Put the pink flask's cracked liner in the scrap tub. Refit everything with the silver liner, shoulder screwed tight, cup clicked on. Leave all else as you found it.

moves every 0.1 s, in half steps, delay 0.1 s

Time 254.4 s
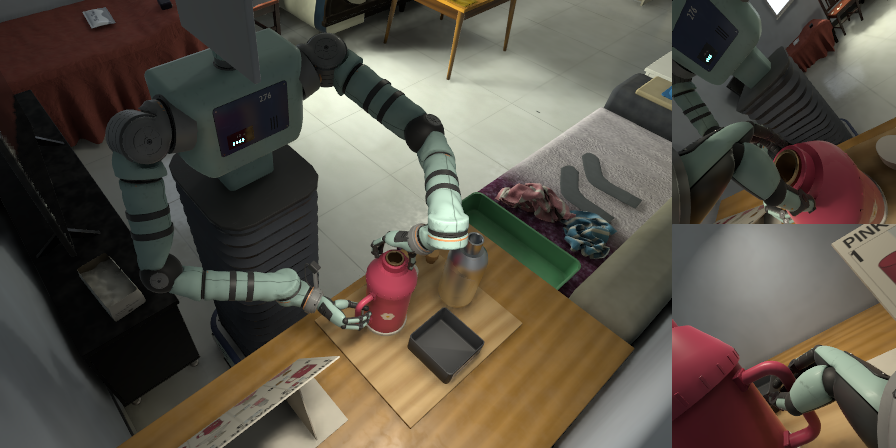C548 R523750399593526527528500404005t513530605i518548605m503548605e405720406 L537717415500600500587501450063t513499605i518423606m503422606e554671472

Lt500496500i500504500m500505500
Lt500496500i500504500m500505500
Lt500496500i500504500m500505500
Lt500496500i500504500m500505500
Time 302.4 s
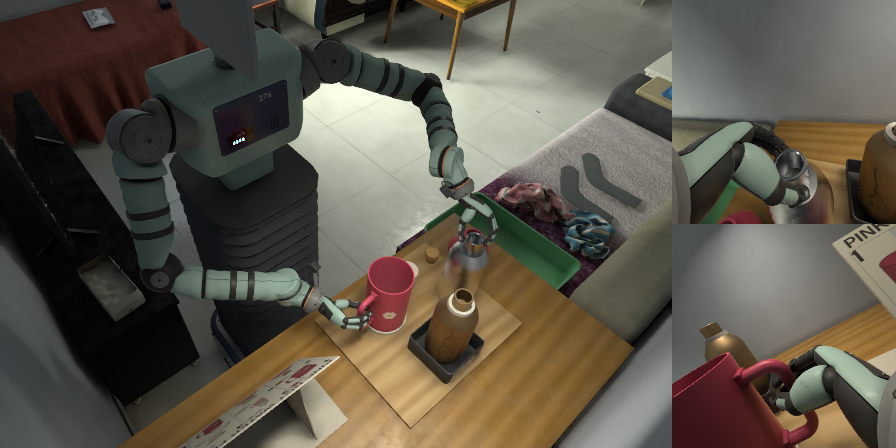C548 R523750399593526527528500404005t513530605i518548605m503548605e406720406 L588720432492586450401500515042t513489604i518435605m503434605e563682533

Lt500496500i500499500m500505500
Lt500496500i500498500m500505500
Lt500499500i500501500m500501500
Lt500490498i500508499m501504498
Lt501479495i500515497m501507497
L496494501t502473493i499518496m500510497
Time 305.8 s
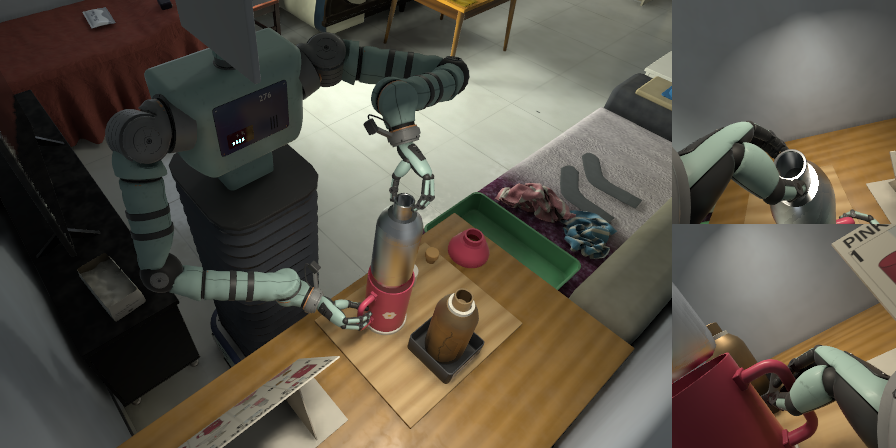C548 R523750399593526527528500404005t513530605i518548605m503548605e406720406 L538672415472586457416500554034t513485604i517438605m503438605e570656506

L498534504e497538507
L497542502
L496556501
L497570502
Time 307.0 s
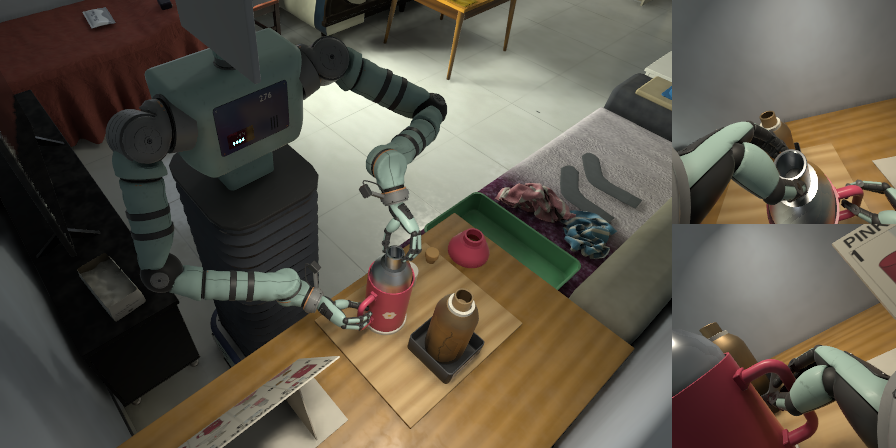C548 R523750399593526527528500404005t513530605i518548605m503548605e406720406 L538715415472586457416500554034t513485604i517438605m503438605e563686514

hold
hold
L497498502t501479495i500514497m501507498
Lt500493499i500505499m500503499
Lt500501500i500499500m500499500
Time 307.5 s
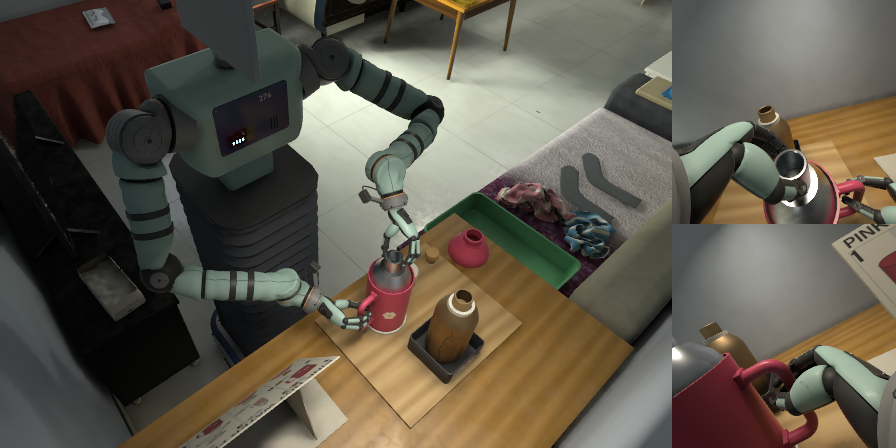C548 R523750399593526527528500404005t513530605i518548605m503548605e406720406 L538717415472586457416500554035t513485604i518438605m503438605e563686514

Lt500501500i500499500m500499500
Lt500501500i500498500m500498500
Lt500502500i500498500m500498500
Lt500506500i500495500m500494500
Lt500510500i500489500m500490500
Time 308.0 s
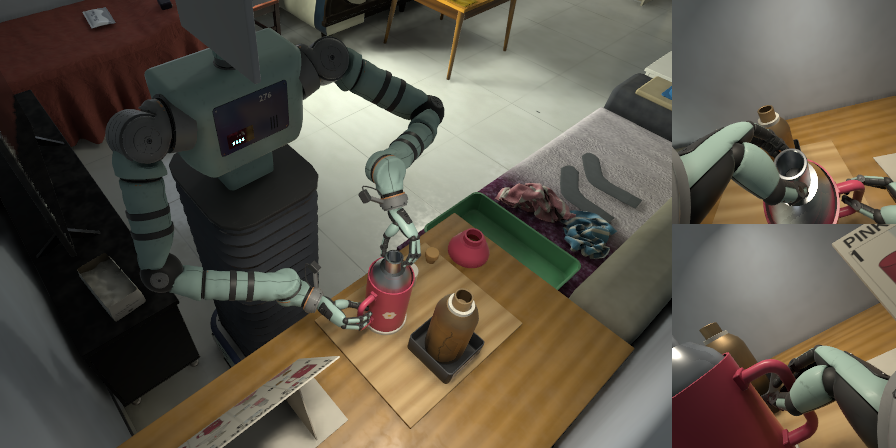C548 R523750399593526527528500404005t513530605i518548605m503548605e406720406 L538717415472586457416500554043t513489605i518434605m503434605e563686514

Lt500513500i500485500m500486500
Lt500512500i500487500m500487500
Li500493500
Lm501496500
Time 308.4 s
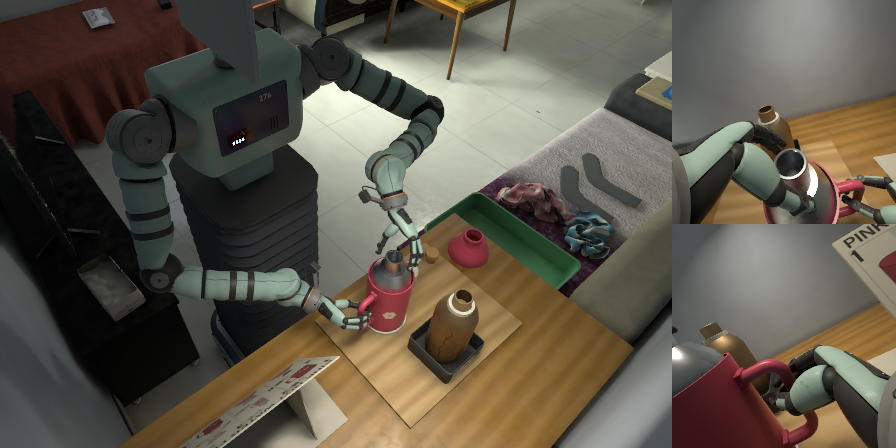C548 R523750399593526527528500404005t513530605i518548605m503548605e406720406 L538717415472586457416500554073t513503605i518418605m503419605e563686514

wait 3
L497496499
L497492499
L498480501503504498500
L500464500505508494500
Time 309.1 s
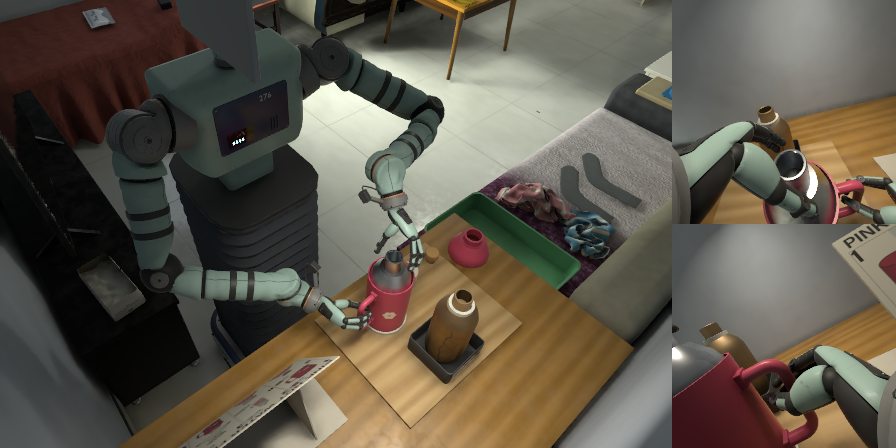C548 R523750399593526527528500404005t513530605i518548605m503548605e406720406 L538716415472586457416500555075t513504605i518417605m504418605e563685513

L509446492509512489500
L524438478514516485500
L549454461517518483500
L570472447517520483500
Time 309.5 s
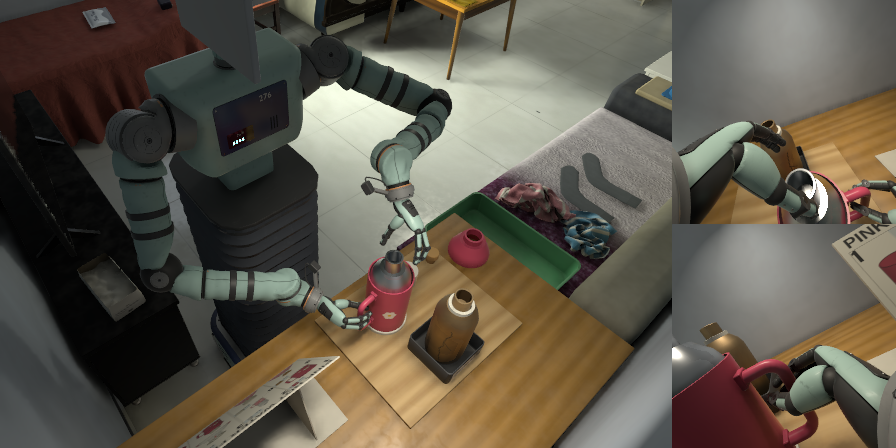C548 R523750399593526527528500404005t513530605i518548605m503548605e406720406 L542705412477592468422503563075t513504605i518417605m504418605e567675506

L578480441517520483500
L580482440516520481500
L578484441515520480500
L573490444517518479500
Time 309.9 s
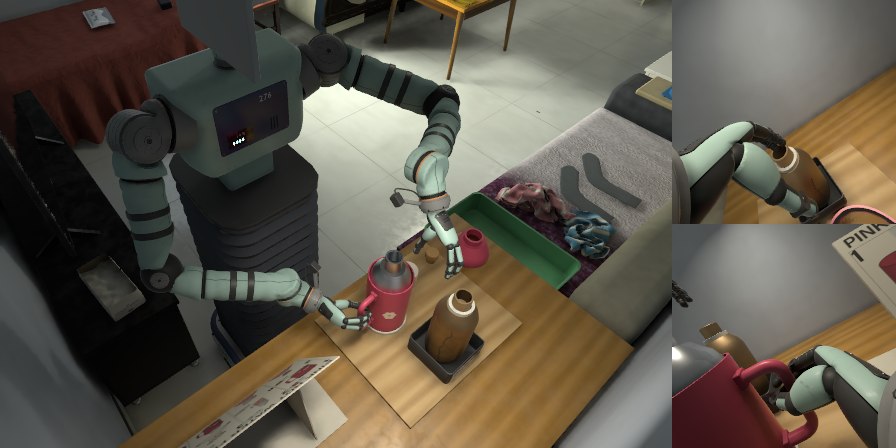C548 R523750399593526527528500404005t513530605i518548605m503548605e406720406 L560702399485598484434502575075t513504605i518417605m504418605e566668495

L559510455516518481500
L539530468515518483500
L519536485511514485500
L505532497505508489500
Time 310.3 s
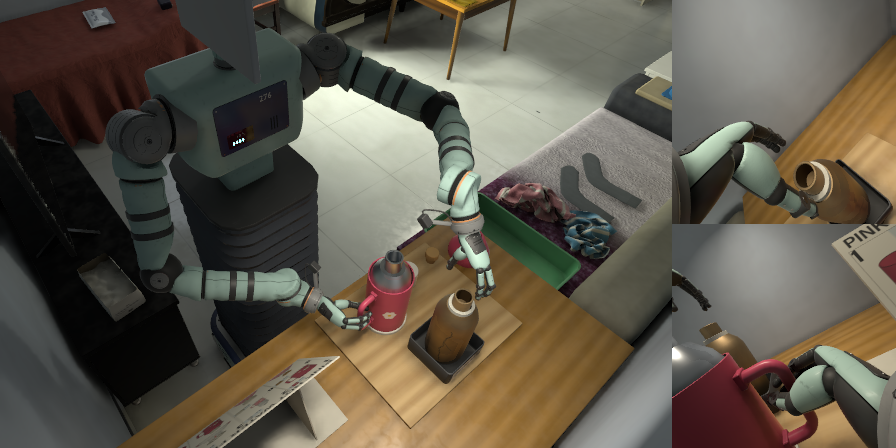C548 R523750399593526527528500404005t513530605i518548605m503548605e406720406 L572706390497600498445500584075t513504605i518417605m504418605e563667485

L501520502501504494500
hold
L497498502
hold
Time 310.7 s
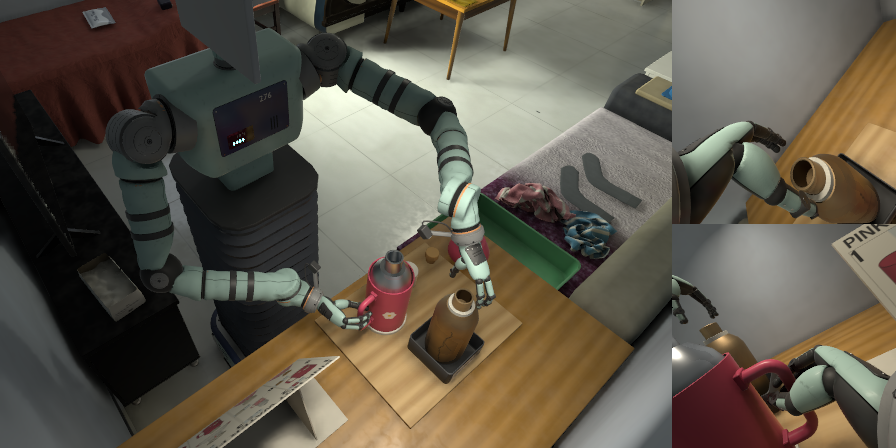C548 R523750399593526527528500404005t513530605i518548605m503548605e405720406 L573710390500600500448500585075t513504605i518417605m504418605e562668485

L497500499
L498510501
L499524503502500499500
L500540500
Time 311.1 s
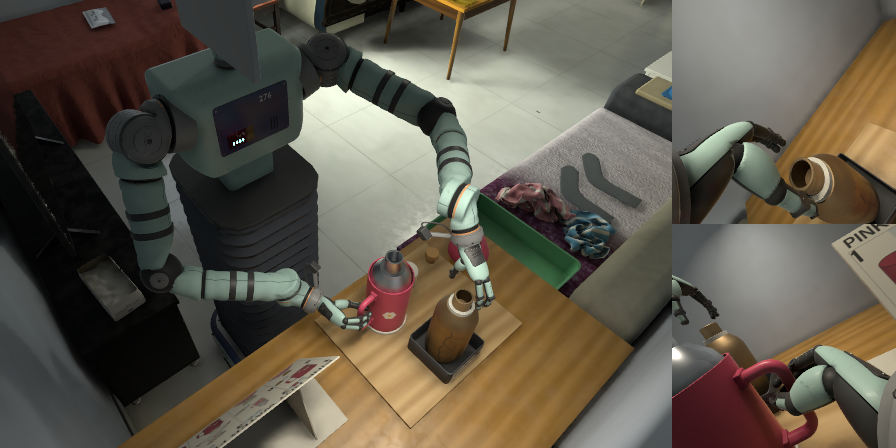C548 R523750399593526527528500404005t513530605i518548605m503548605e406720406 L573712390500600500448500585075t513504605i518417605m504418605e562670485

L500550500
L497544502
L497530502
L499514503
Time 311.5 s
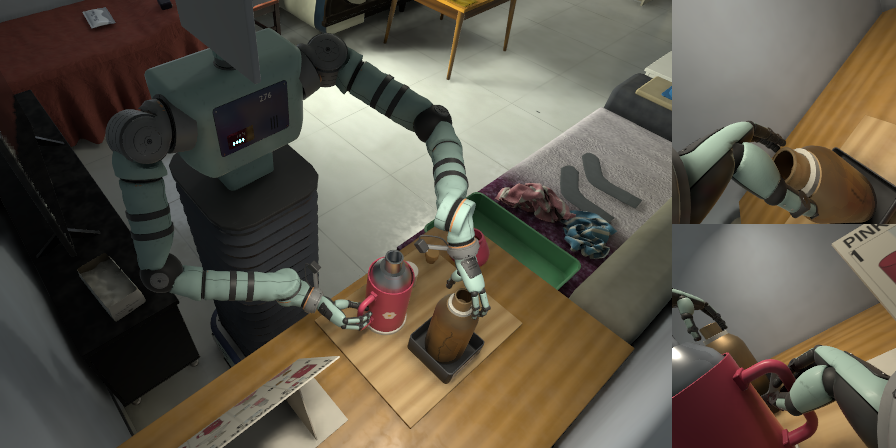C548 R523750399593526527528500404005t513530605i518548605m503548605e406720406 L573722390500600501448500585075t513504605i518417605m504418605e560675484

hold
L497496502
hold
Lt500497500i500502500m500502500
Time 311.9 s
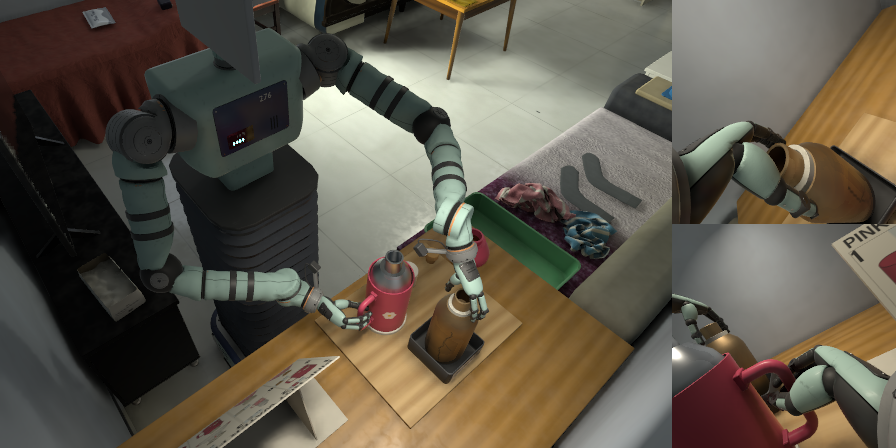C548 R523750399593526527528500404005t513530605i518548605m503548605e406720406 L573723390501600500448500585074t513504605i518417605m504418605e560675485

Lt500495500i500505500m500505500
hold
Lt500496500i500504500m500505500
Lt500496500i500504500m500505500
Lt500496500i500504500m500505500
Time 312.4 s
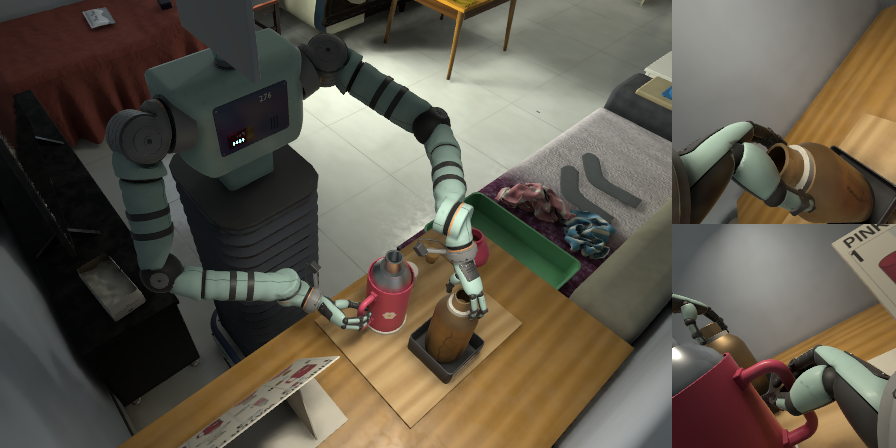C548 R523750399593526527528500404005t513530605i518548605m503548605e406720406 L573723390500600500448500585063t513499605i518423606m504423605e560675485

Lt500496500i500504500m500505500
Lt500496500i500504500m500505500
Lt500496500i500504500m500505500
Lt500501500i500504500m500501500
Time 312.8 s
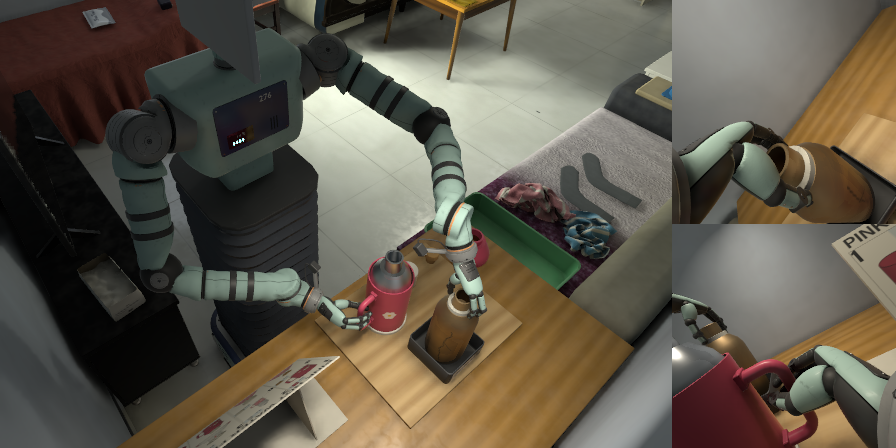C548 R523750399593526527528500404005t513530605i518548605m503548605e406720406 L573723390500600500448500585054t513495605i518428605m504429606e560675485

Lt500498500i500501500m500501500
Lt500491500i500504500m500503499
Lt500484499i500507500m500504499
Lt500484499i500509499m500505499
L498494501t500484499i500510499m500507499
L498484501500504500500
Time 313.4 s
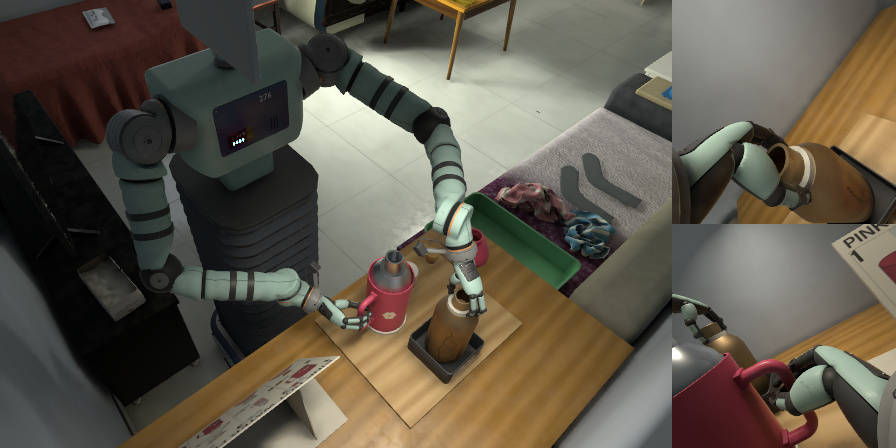C548 R523750399593526527528500404005t513530605i518548605m503548605e406720406 L573723390500600500448500585051t513493605i518430605m504430605e560675484

L498470501500512500500
L498452501500520500500
L497438502500526500500
L487438509500532500500
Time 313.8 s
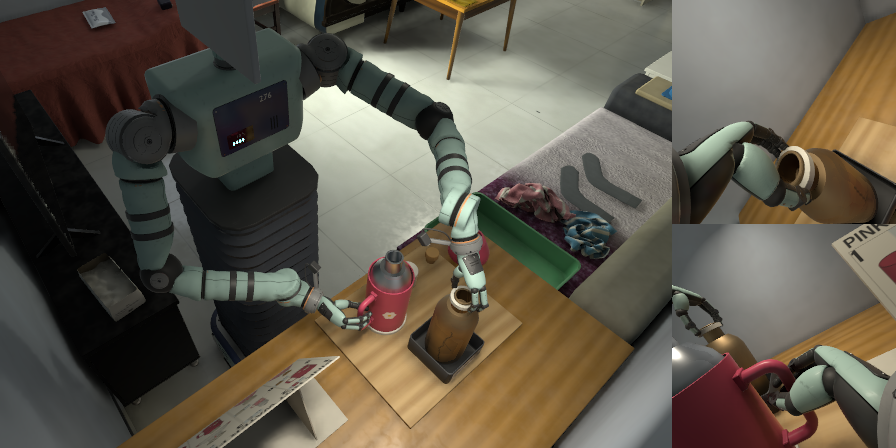C548 R523750399593526527528500404005t513530605i518548605m503548605e406720406 L573714390501600500460500592051t513493605i518430605m504430605e562671486

L475448520500534500500e516474523
L457466532501534502500
L441484541501534502500t502484498i499509499
L434492546499536503500
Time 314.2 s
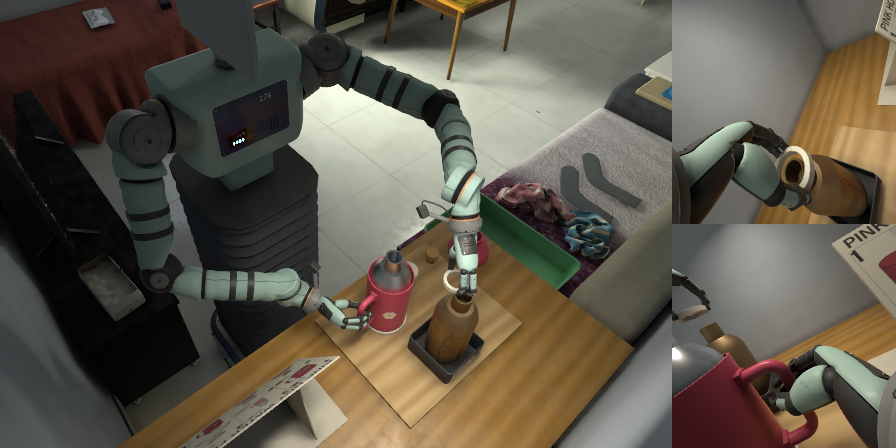C548 R523750399593526527528500404005t513530605i518548605m503548605e406720406 L564706396501600500485500599051t513493605i518430605m504430605e566667493

L433492547499536503500
L431492545501534502500
L433492544501534502500
L434492546501536502500
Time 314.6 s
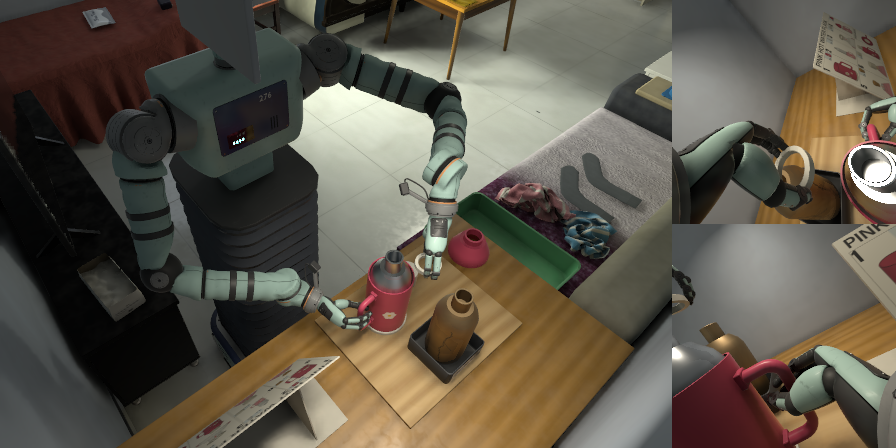C548 R523750399593526527528500404005t513530605i518548605m503548605e406720406 L550705406501600499512501599051t514493604i518430605m503430605e568668501

L435492543501536502500
L443502537501532502500
L457510530501528502500
L475516517501522502500t499484499
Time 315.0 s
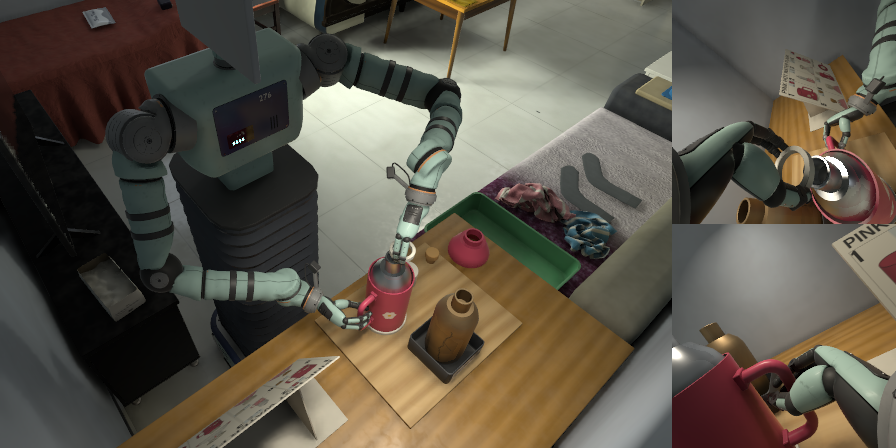C548 R523750399593526527528500404005t513530605i518548605m503548605e406720406 L538706414501600499536501593051t514493604i518430605m503430605e568669505

L489520505501514502500
L496512501
L498502501502502499500
hold
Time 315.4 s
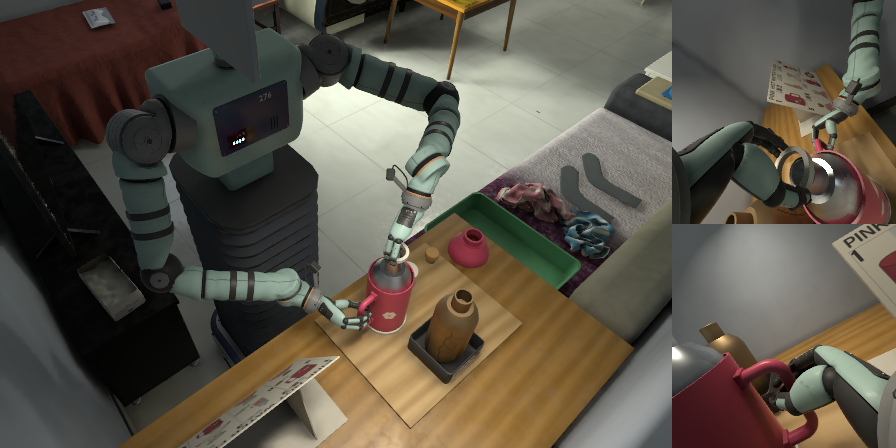C548 R523750399593526527528500404005t513530605i518548605m503548605e406720406 L537709415500600500542500591051t513493604i518430605m503430605e568671505

L497498502500500500500
hold
L496504501496500501500
L494510502493500500500
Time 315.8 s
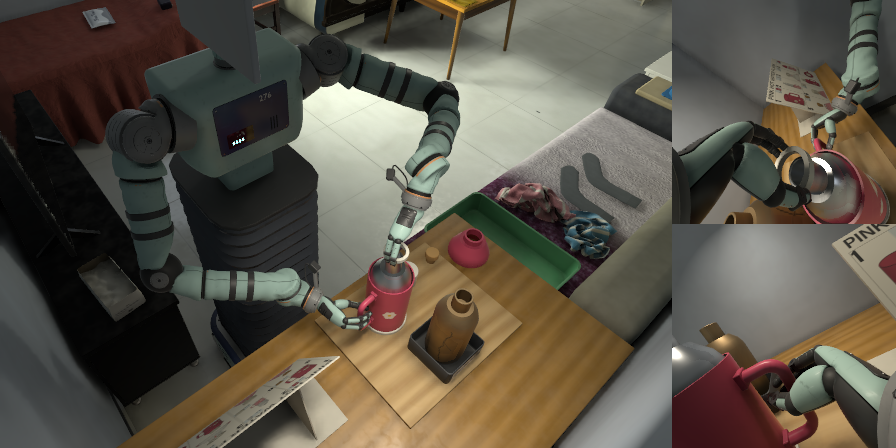C548 R523750399593526527528500404005t513530605i518548605m503548605e406720406 L537709415500600498542501591051t513493604i518430605m503430605e568672506

L494512502
L496510501
L498508501
L498506501
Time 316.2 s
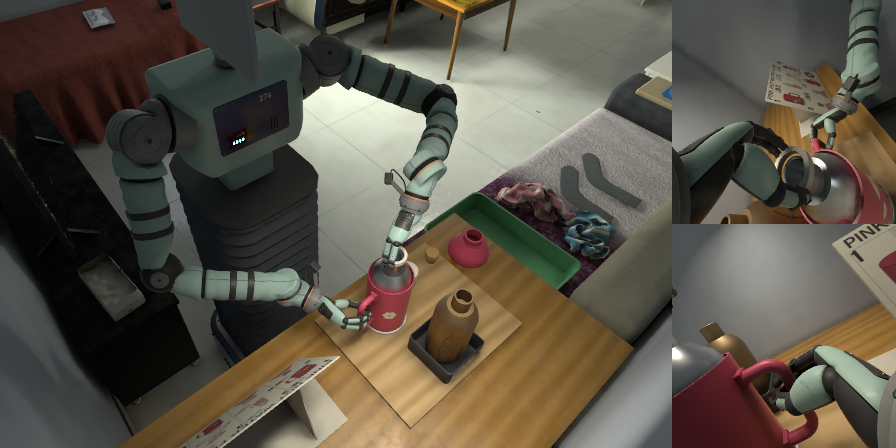C548 R523750399593526527528500404005t513530605i518548605m503548605e406720406 L537712415500600497543503590051t513493604i518430605m503430605e567674506

L498504501
hold
hold
L497506499501500497500
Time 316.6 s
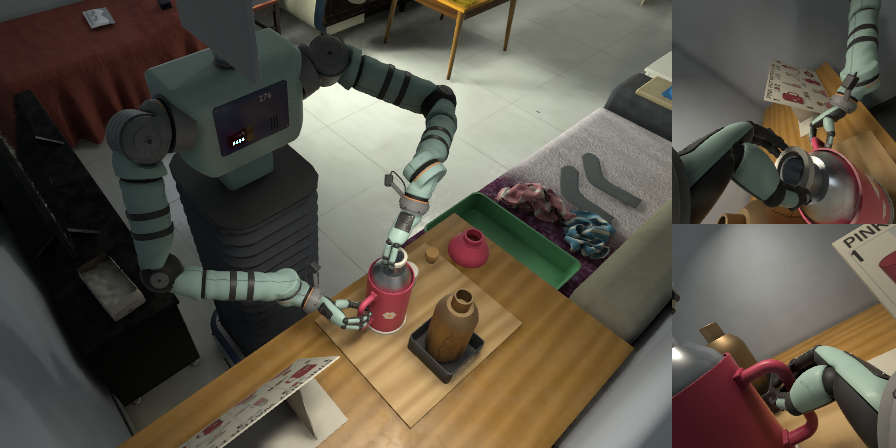C548 R523750399593526527528500404005t513530605i518548605m503548605e406720406 L537713415500600497543503590051t513493604i518430605m503430605e567674507

L497516499502500496500
L497526502t502484498
L497532502
L498524501
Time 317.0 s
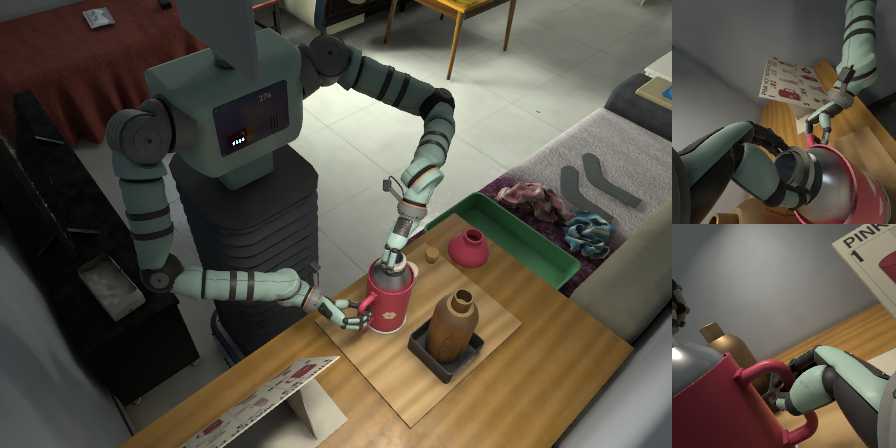C548 R523750399593526527528500404005t513530605i518548605m503548605e406720406 L536719415502600498543501590051t513493604i518430605m503430605e566677506

L498512501
L498504501
hold
hold
